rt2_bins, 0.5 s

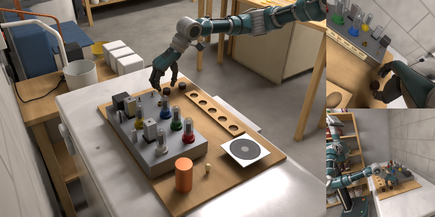R 550 -389 49, 4 1 -100, 99 16 4, 43, tips 15 18 125, 24 76 125, 6 76 125, -10 40 66, -22 39 60. Base. Camera 854 516 652, -25 -76 -60, -94 34 -4

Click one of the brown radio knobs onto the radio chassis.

0 124 128 116 127 134 130 157 128 132 128 128 124 128 127 125 128 128 128 128 128 128 128 128 128 128
